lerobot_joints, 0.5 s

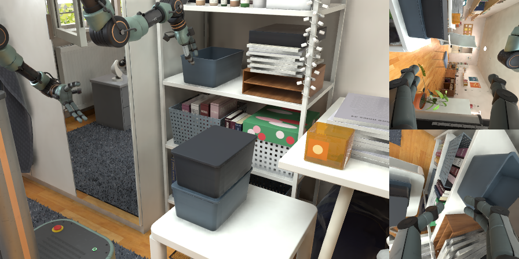R joints 22 2 83 -2 -76 -25, 646 -270 975, 48 -8 -87, 81 43 41, 37, tips 0 -27 145, 12 27 147, -12 26 147. L joints 0 0 45 -98 94 -137, 271 9 835, -15 -99 -6, -4 -6 100, 126, tips 0 75 145, 12 -74 147, -12 -74 147. Torso joints 854. Camera -585 -1107 1282, 76 51 -39, 56 -83 -1
{"right_j1.pos": 22.1, "right_j2.pos": 2.1, "right_j3.pos": 82.8, "right_j4.pos": -2.5, "right_j5.pos": -75.9, "right_j6.pos": -24.6, "right_grip.pos": 29, "right_thumb_x.pos": 0.0, "right_thumb_y.pos": -27.4, "right_thumb_z.pos": 145.2, "right_index_x.pos": 11.5, "right_index_y.pos": 26.5, "right_index_z.pos": 146.6, "right_middle_x.pos": -11.5, "right_middle_y.pos": 26.4, "right_middle_z.pos": 146.9, "left_j1.pos": 0.1, "left_j2.pos": 0.3, "left_j3.pos": 45.1, "left_j4.pos": -98.2, "left_j5.pos": 93.7, "left_j6.pos": -137.1, "left_grip.pos": 100, "left_thumb_x.pos": 0.0, "left_thumb_y.pos": 75.1, "left_thumb_z.pos": 145.5, "left_index_x.pos": 11.5, "left_index_y.pos": -73.6, "left_index_z.pos": 146.6, "left_middle_x.pos": -11.5, "left_middle_y.pos": -74.2, "left_middle_z.pos": 146.6, "t1.pos": 854.1}

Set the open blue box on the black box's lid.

{"right_j1.pos": 24.9, "right_j2.pos": -7.7, "right_j3.pos": 79.8, "right_j4.pos": -18.3, "right_j5.pos": -69.2, "right_j6.pos": 0.0, "right_grip.pos": 29, "right_thumb_x.pos": 0.0, "right_thumb_y.pos": -27.3, "right_thumb_z.pos": 145.2, "right_index_x.pos": 11.5, "right_index_y.pos": 25.8, "right_index_z.pos": 146.5, "right_middle_x.pos": -11.5, "right_middle_y.pos": 26.1, "right_middle_z.pos": 146.8, "left_j1.pos": 0.1, "left_j2.pos": 0.3, "left_j3.pos": 45.1, "left_j4.pos": -98.2, "left_j5.pos": 93.7, "left_j6.pos": -137.0, "left_grip.pos": 100, "left_thumb_x.pos": 0.0, "left_thumb_y.pos": 75.1, "left_thumb_z.pos": 145.4, "left_index_x.pos": 11.5, "left_index_y.pos": -73.1, "left_index_z.pos": 146.9, "left_middle_x.pos": -11.5, "left_middle_y.pos": -74.6, "left_middle_z.pos": 146.5, "t1.pos": 854.1}
